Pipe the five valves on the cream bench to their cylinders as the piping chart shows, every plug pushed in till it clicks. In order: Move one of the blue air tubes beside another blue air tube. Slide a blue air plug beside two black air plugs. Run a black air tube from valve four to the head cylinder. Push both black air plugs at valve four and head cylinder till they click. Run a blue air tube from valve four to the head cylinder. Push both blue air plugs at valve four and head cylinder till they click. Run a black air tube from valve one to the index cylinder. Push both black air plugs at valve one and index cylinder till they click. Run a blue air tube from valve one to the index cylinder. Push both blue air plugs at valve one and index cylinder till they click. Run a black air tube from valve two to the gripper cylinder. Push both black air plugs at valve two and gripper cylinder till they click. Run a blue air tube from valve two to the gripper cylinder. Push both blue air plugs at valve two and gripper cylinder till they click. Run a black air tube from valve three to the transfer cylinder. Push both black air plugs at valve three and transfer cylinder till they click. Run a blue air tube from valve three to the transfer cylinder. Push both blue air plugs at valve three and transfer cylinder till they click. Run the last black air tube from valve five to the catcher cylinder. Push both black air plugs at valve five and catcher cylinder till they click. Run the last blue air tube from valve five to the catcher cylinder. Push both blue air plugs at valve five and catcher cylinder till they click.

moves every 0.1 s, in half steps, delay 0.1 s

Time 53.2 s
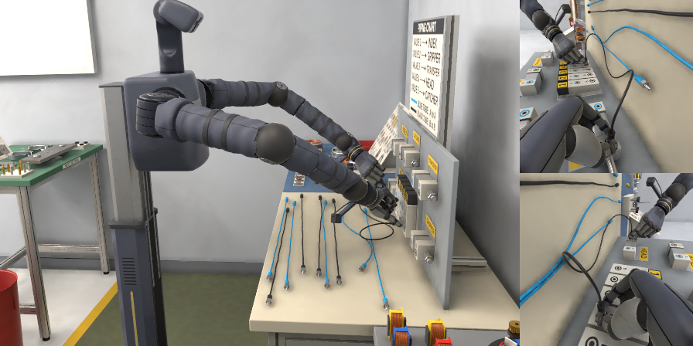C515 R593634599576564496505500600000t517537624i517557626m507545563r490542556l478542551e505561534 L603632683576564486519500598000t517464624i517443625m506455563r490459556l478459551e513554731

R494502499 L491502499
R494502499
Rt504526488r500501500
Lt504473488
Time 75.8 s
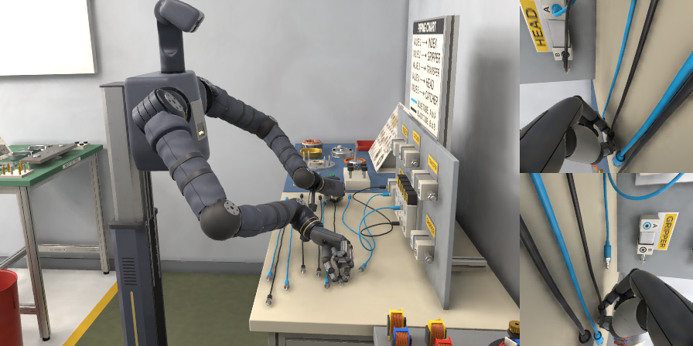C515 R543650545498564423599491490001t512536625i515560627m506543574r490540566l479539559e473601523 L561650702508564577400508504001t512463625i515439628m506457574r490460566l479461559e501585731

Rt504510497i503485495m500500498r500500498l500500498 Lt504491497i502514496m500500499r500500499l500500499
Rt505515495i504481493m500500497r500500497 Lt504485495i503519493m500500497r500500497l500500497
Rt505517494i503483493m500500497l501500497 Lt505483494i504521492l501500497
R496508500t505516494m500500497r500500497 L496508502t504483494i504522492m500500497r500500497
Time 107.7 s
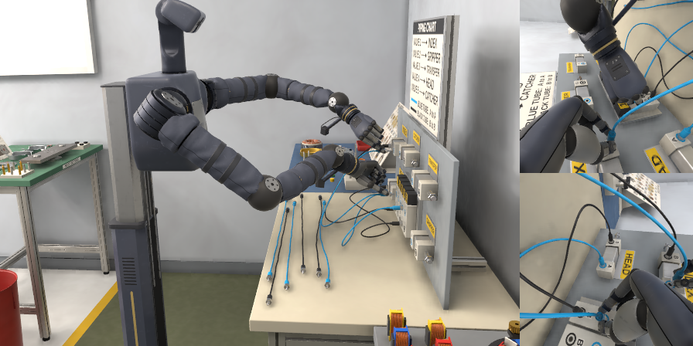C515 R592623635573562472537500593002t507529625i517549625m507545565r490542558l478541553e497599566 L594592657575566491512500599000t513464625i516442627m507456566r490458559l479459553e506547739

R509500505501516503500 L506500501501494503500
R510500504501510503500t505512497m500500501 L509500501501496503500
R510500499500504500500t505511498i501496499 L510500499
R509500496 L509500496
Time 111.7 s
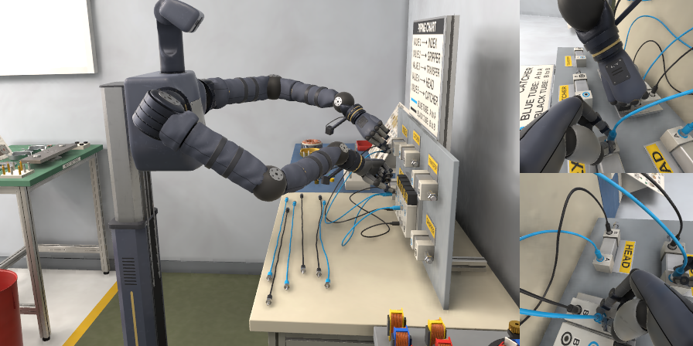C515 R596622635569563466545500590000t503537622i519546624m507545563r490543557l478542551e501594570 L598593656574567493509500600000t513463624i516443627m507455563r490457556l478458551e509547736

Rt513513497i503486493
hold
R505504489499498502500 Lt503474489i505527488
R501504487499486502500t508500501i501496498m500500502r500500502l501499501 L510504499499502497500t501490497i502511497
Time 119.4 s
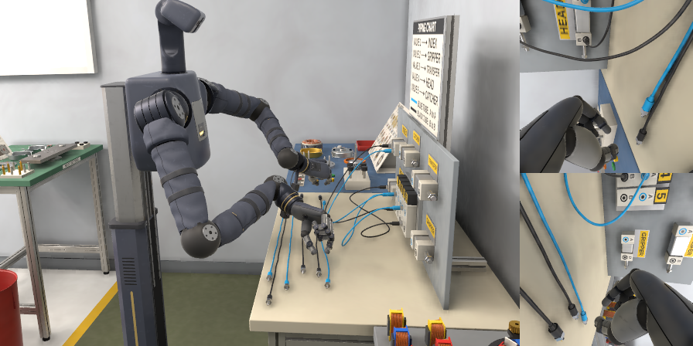C515 R532638558500564423599492494008t515531624i515564625m506544574r490540566l479540559e458617534 L551638713512564576401507510008t515470624i515437625m507457574r490460566l479461559e494571746

R495522497500502500500 L497522501500496500500
L497508501
hold
hold
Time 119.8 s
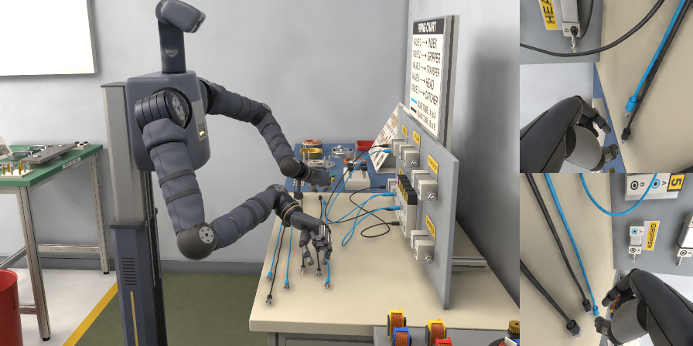C515 R531643556497564424599492490008t515531624i515564625m506544574r490540566l479540559e456618535 L550643714508564576400507505008t515470624i515437625m507457574r490460566l479461559e495574744

hold
hold
R501510498 L500510500
R503522499 L500522500500502500500
R503530499499498502500e500500500 L499530497
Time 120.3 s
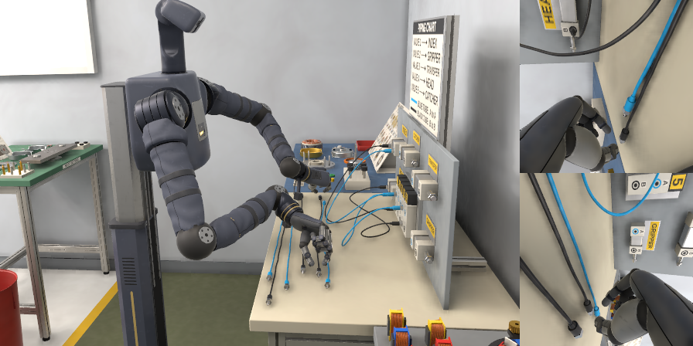C515 R531645556497564424599492490008t515531624i515564625m506544574r490540566l479540559e456618535 L550645714508564576400507505008t515470624i515437625m507457574r490460566l479461559e495575744

R502530501e498498499 L498530499501502498500
R500526500 L500524500
R498520499 L500518500
R498512499t501499501 L498514499
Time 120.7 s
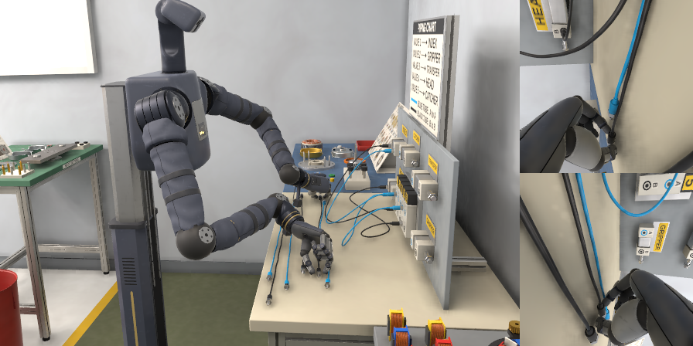C515 R531650556498564423599492491007t513531624i515564625m506544574r490540566l479540559e456618535 L551650713510564577401508506008t512470624i515437625m507457574r490460566l479461559e495577742

L499510502t504500500
Rt504500500i501496499 Lt505501501
Rt504505499i501492498m500500498r500500498l500500498 Lt506501501
Rt504508498i502489497m500500497r500500497 Lt505497501i500504500
R500508500t504512497i502486496m500500497l501500497 Lt504495500i500505500
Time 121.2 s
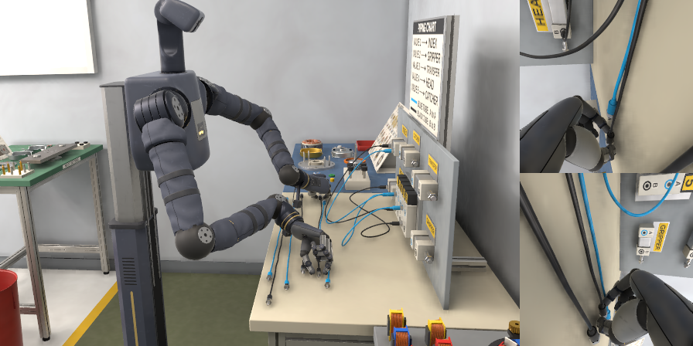C515 R531650556498564423599492491006t512532623i515563625m506544574r490540565l479540559e456618535 L550650713510563577401509506008t511469624i515436625m507457574r490460566l479461559e495578741

Rm500500497r500500497 Lt504495500i501506500
Rt503508498i502488496m500500497r500500497l501501498 Lt504493500i501507500
Rm500500497l500500498 Li501508499
Ri502488496m500500497r500500497l500500498 Lt503495500i501509499
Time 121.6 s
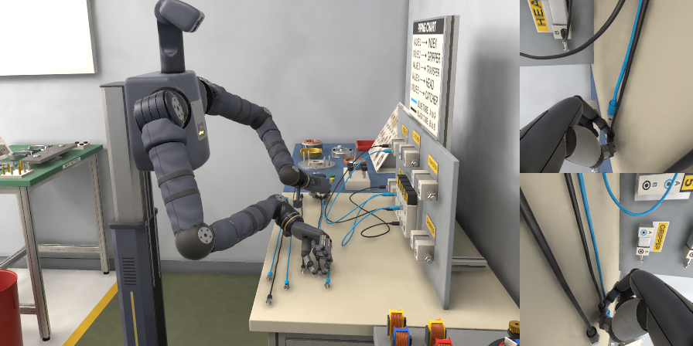C515 R532650556498564423599491491000t513537622i516560625m506544570r490540561l479540556e456618535 L551650713510563577401509506003t512465624i515439627m507457574r490460566l479461559e496578741

Rm500500497l500500498 Lt503497499i501508498
Ri502487496m500500497r500501497l500501498 Lt504491497i502514496m500500498r500500498l500499499
Lt504486495i503518493m500500497r500500497l500500497
Rt503508497m500500497l500501498 Lt504485495i503519493m500500497
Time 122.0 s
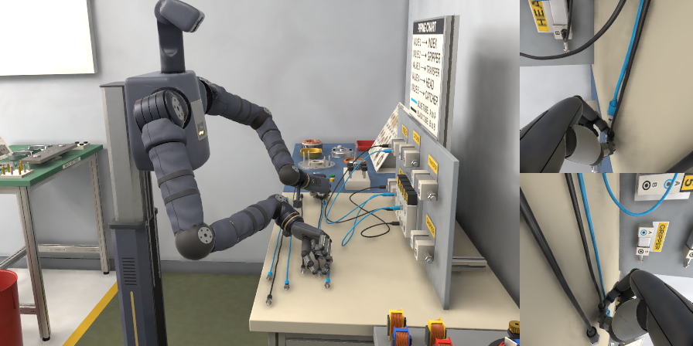C515 R532650556498564423599491491000t513537623i516560625m507544566r490540558l479540553e456618535 L551650713511563577401509506000t512463624i515440627m507457574r490460566l479461559e496578741

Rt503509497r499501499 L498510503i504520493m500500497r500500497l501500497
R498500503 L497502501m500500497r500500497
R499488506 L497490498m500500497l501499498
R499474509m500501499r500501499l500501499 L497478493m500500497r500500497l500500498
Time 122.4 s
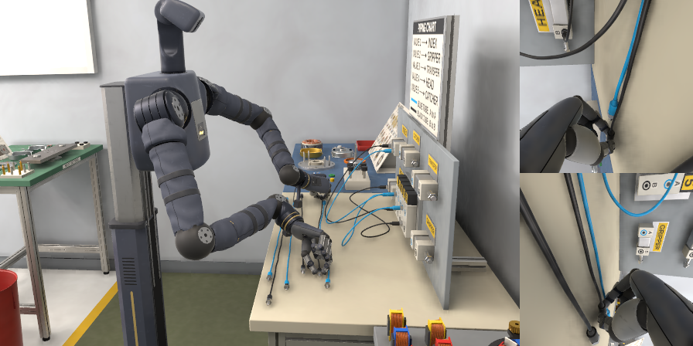C515 R531650556498564423599492491000t513537623i516559625m507544563r490542557l478541551e456618535 L551650713511563577401509506000t513462624i517441627m507456570r491460562l479461556e495578742

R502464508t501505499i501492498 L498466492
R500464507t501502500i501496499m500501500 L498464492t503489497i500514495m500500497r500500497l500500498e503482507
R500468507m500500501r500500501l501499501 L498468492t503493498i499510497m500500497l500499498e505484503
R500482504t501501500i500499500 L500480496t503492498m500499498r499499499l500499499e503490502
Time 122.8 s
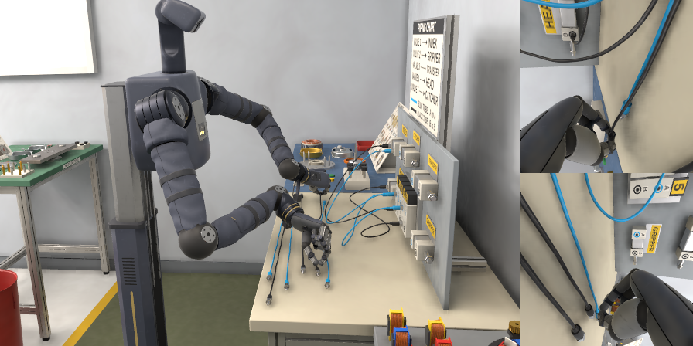C515 R532644558498564423599493491000t515540622i517553623m507545562r490542556l478542551e457618536 L550644711510564576401508506000t513463624i518442627m507456566r491460559l479461553e496575743

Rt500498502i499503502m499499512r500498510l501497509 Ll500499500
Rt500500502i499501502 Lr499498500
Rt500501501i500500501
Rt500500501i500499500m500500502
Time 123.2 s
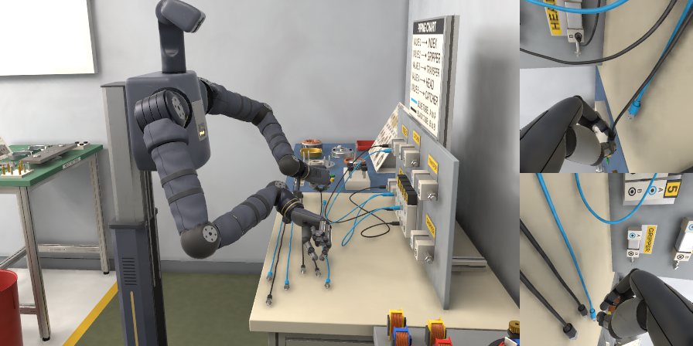C515 R532641559498564423599493491000t515538624i516556625m506543572r490540564l479539558e458618536 L550641711510564576401508506000t514464625i516442627m507456564r490459558l479459552e496574743

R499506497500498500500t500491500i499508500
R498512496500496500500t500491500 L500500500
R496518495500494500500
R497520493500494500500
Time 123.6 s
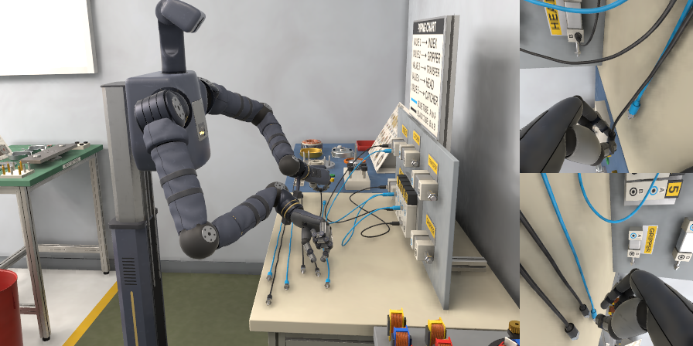C515 R531642558499564423599493492004t515533625i516561625m506544574r490540566l479539560e457618535 L550641711510564576400508506001t514464625i516442627m507455564r490458558l479459552e496574743

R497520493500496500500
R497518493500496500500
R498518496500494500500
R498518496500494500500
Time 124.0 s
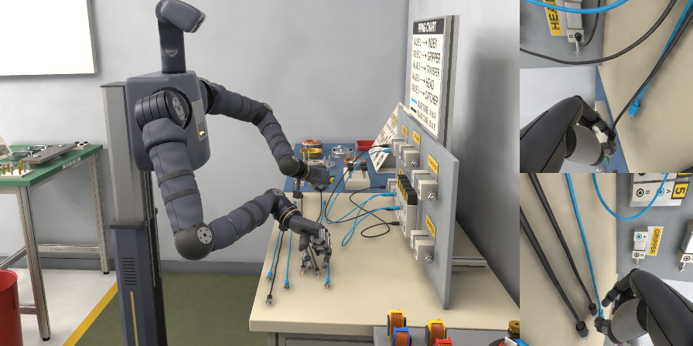C515 R531647557501564423600493496008t515531624i515563625m506544574r490540566l479539560e455617533 L550641711510564576401508506001t514464625i516442627m507455564r490458558l479459552e496574743

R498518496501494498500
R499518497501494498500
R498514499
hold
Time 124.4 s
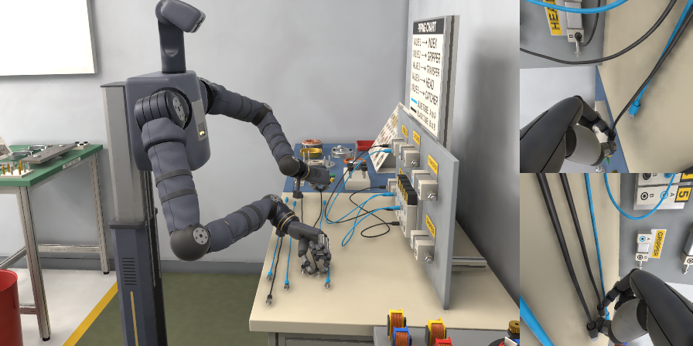C515 R531650557505564423600492500007t512531624i515563625m506544574r490540566l479539560e453617532 L550641711510564576401508506001t514464625i516442627m507455564r490458558l479459552e496574743

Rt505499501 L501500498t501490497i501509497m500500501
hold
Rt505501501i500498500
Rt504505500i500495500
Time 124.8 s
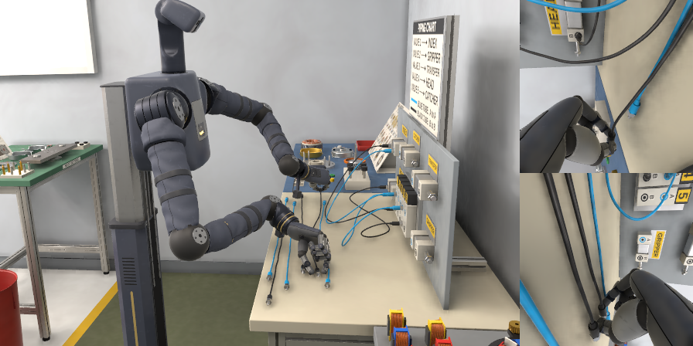C515 R531650557506564423600492501007t511531624i515563625m506544574r490540566l479539560e452617532 L550641711510564576401508506000t513464625i516442627m507455565r490458558l479459552e496574743

Ri501494500
Rt504506500i501493500
R499510497t503506500i501491499
R499510497501500503500t503505500i501491499
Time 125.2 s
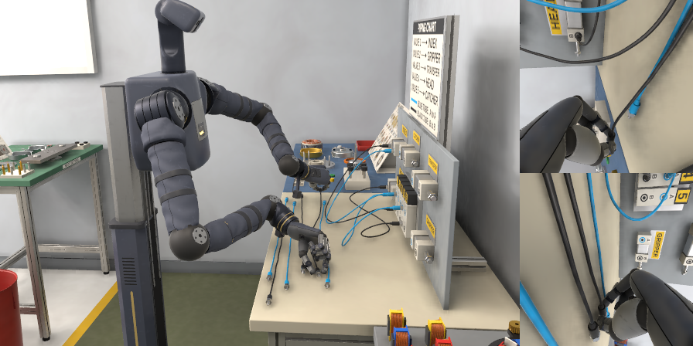C515 R531650557506564423600491501003t512535624i515562627m506544574r490540566l479539560e452617532 L550641711510564576401508506000t513464625i516442627m507455565r490458558l479459552e496574743

Rt503502500
Rt504507497i502488496m500500499r500500499l500500499
Rt504512496i503484494m500500497r500500497l500500497
Rt504516494i503481492l501500497
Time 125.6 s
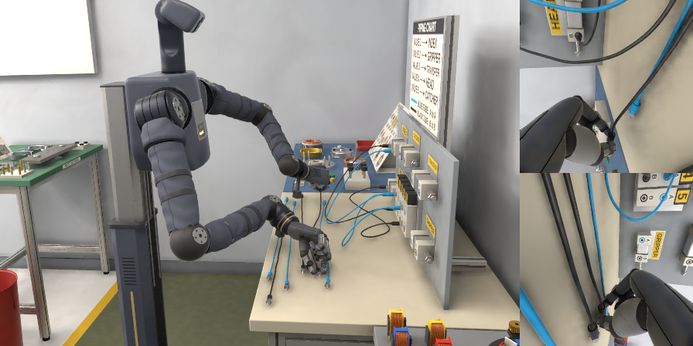C515 R531650557506564423600491501001t512536625i515560627m506544574r490540566l479539560e453617532 L550641711510564576401508506000t513464625i516442627m507455565r490458558l479459552e496574743

Rt503514495m500500497r500500497
R496504500m500500497r500500497l501501497
R496494502m500500497
R497480505m500500497r500500497l500500498
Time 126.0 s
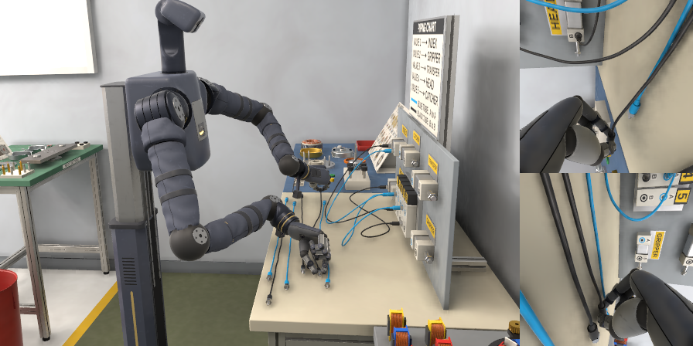C515 R531650557506564423600491501000t513538624i515559626m506544570r490540562l479539556e453617532 L550641711510564576401508506000t513464625i516442627m507455565r490458558l479459552e496574743

R500466507t503511497i503486496m500500497r500501497l500500498
R499462509t502507498i501490497m500500497l500500498
R499464509i501491497m500500497r500501498l500501498
R500476504t502508498r500501499
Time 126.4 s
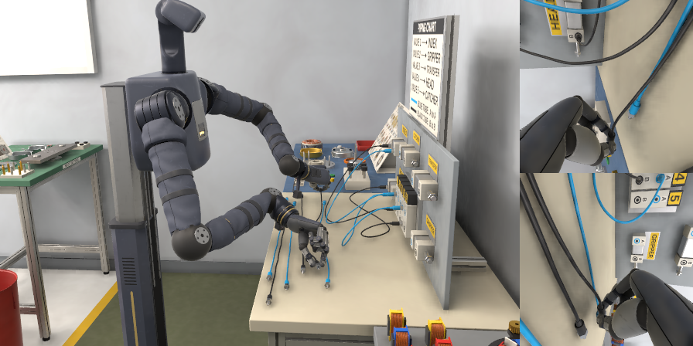C515 R531644558506564424600492501000t513536624i516558626m506544567r490541559l479540553e454617532 L550641711510564576401508506000t513464625i516442627m507455565r490458558l479459552e496574743

Rt502509498i501492498l500501500
R500500500
hold
hold
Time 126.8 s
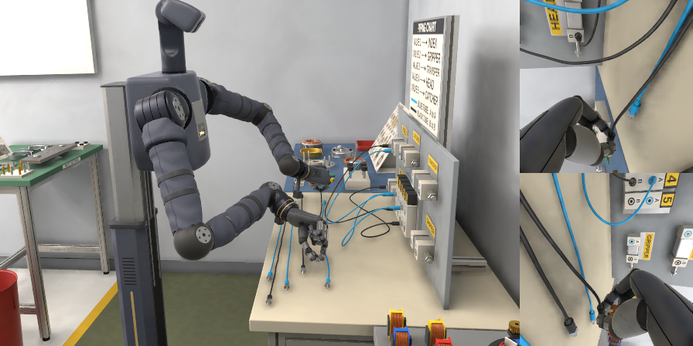C515 R531641559505564424600493501000t513536625i516558626m506544565r490542558l478541552e455617532 L550641711510564576401508506000t513464625i516442627m507455565r490458558l479459552e496574743

hold
R511496497e512494496 L502488489500502500500
R520490494500498500500 L503474476500504500500
R525488490500488500500 L504456463500512500500
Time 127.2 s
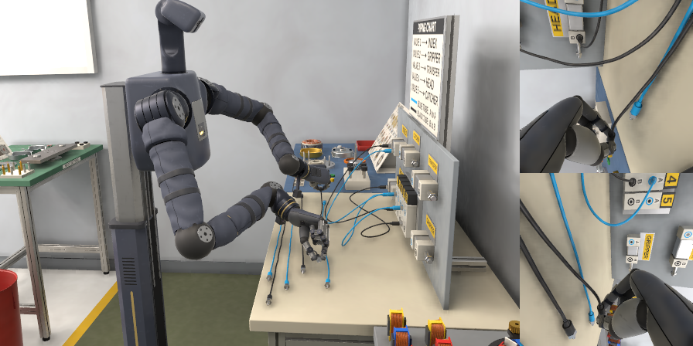C515 R532641559506564423600492501000t513536625i516558627m506544565r490542558l478541553e456616532 L551640710511564576401508507000t513464625i516442627m507455565r490458558l479459552e496574743

R523490489499478502500 L505444454502520501500
R522488488499472502500 L506430445502528501500
R523486489500470500500 L507422439502532501500
R525486490500468500500t501508497m500500501r500500501 L508418437501534503500e514462499
